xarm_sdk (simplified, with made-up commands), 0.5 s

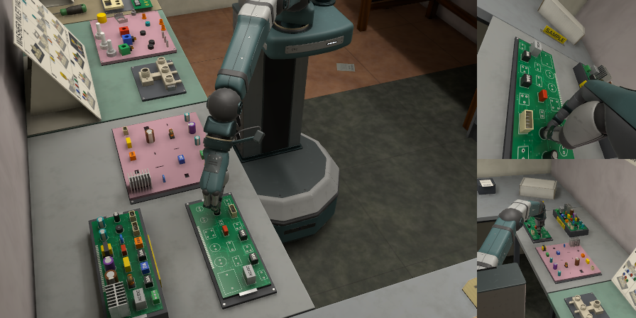R 687 -457 39, 0 -1 -100, 80 -60 1, 0, tips 15 42 124, 17 54 125, 6 44 66. Base. Camera 1462 -667 909, -70 24 -67, 33 95 0
arm.set_servo_cartesian([687.2, -456.6, 38.7, 179.7, 0.2, 53.2])
arm.set_gripper_position(0)
arm.move_thumb(15.3, 41.9, 124.1)
arm.move_index(16.8, 54.1, 125.1)
arm.move_middle(6.1, 43.6, 66.0)
base.move(0.0, 0.0, 0.0)

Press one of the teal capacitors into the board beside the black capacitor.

arm.set_servo_cartesian([617.8, -452.4, 99.0, 179.8, -1.6, 47.5])
arm.set_gripper_position(73)
arm.move_thumb(15.0, 28.4, 124.3)
arm.move_index(14.7, 65.0, 125.5)
arm.move_middle(6.2, 43.0, 70.4)
